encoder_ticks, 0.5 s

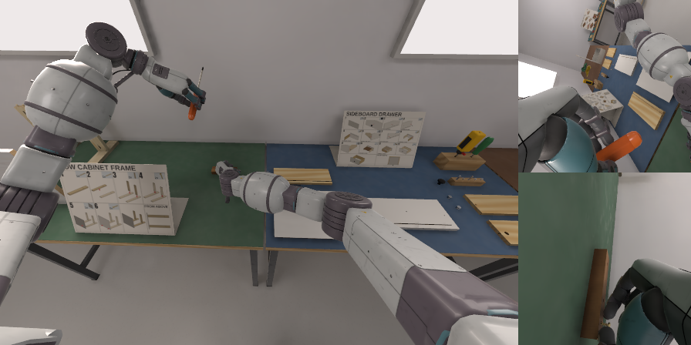R joints 64 6 -87 66 -17 -47 27, 836 166 831, 75 -37 -55, 50 86 12, 3, tips 24 41 133, 27 76 136, 9 54 93. L joints 65 45 -27 90 96 -82 -83, 757 264 1234, 54 -19 -82, 23 97 -8, 20, tips 23 -40 152, 33 -80 154, 9 -80 153. Torso joints 555. Base. Head 2 46. Camera 127 3 1536, 70 3 -72, 4 -100 0
2778,2114,1058,2798,1856,1509,2360,3,24,41,133,27,76,136,9,54,93,2786,2556,1741,3078,3138,1111,1109,20,23,-40,152,33,-80,154,9,-80,153,555,0,0,2048,2072,2571

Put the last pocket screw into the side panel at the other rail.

2779,2114,1058,2797,1856,1509,2360,0,24,45,134,27,71,136,9,55,93,2787,2556,1741,3077,3138,1111,1109,5,24,-57,147,32,-73,152,9,-73,151,555,0,0,2048,2072,2571
